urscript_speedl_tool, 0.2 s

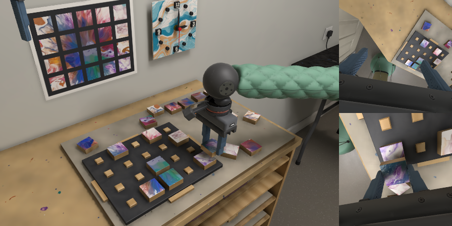R 128 529 616, 0 100 0, -59 0 81, 47. L -314 180 486, 0 100 0, 58 0 81, 110. Camera 611, 0 56 83, 100 -1 0

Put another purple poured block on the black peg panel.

speedl(in_tool([0.236, 0.002, 0.019, 0.01, -0.02, -0.04]), a=5) # right
rq_move(160) # right
speedl(in_tool([0.002, 0.000, 0.001, 0.00, 0.00, 0.00]), a=5) # left
rq_move(0) # left
